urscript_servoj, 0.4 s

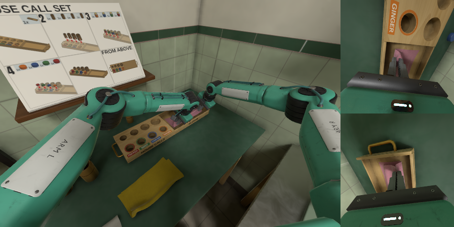R joints 91 38 -110 66 101 -51 -94, 797 -302 872, 32 19 -93, -80 -46 -38, 2. L joints 93 -15 -117 53 87 -73 11, 697 -136 869, 31 19 -93, 80 47 37, 8. Torso joints 614. Base. Head -8 40. Camera 141 -14 1414, 76 -10 -65, -14 -99 0
servoj([1.5961, 0.6576, -1.9264, 1.1482, 1.7611, -0.8824, -1.6471]) # right
rq_move(250) # right
servoj([1.6259, -0.2560, -2.0416, 0.9244, 1.5270, -1.2745, 0.1948]) # left
rq_move(237) # left
set_torso([0.614])
set_base([0.000, 0.000, 0.0000])
set_head([-0.1389, 0.6978])

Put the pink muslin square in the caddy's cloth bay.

servoj([1.5943, 0.6559, -1.9250, 1.1448, 1.7632, -0.8833, -1.6496]) # right
rq_move(206) # right
servoj([1.6248, -0.2570, -2.0415, 0.9210, 1.5278, -1.2755, 0.1919]) # left
rq_move(207) # left
set_base([0.000, 0.000, -0.0003])
